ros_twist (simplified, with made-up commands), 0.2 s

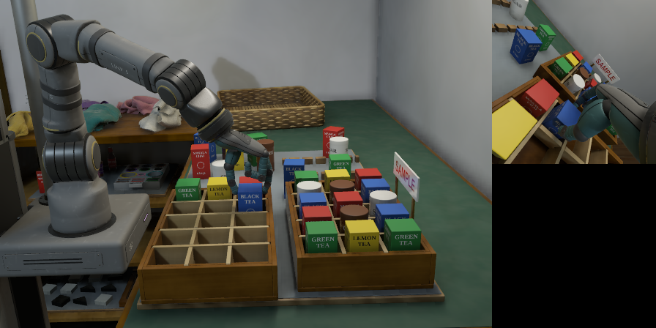R 453 -220 101, -1 0 -100, 100 0 -1, 24, tips 13 14 104, 12 64 105, 5 37 54. Base. Camera 476 -1046 415, -3 95 -31, 100 2 -4

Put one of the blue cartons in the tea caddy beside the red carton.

twist: {linear: {x: 0.001, y: -0.002, z: -0.020}, angular: {x: 0.00, y: 0.00, z: 0.00}}
gripper: {position: 0.009}
thumb: {thumb_x: -0.001, thumb_y: -0.022, thumb_z: 0.004}
index: {index_x: -0.003, index_y: 0.022, index_z: 0.003}
middle: {middle_x: 0.000, middle_y: 0.000, middle_z: 0.000}
cmd_vel: {linear: {x: 0.000, y: 0.000}, angular: {z: 0.00}}
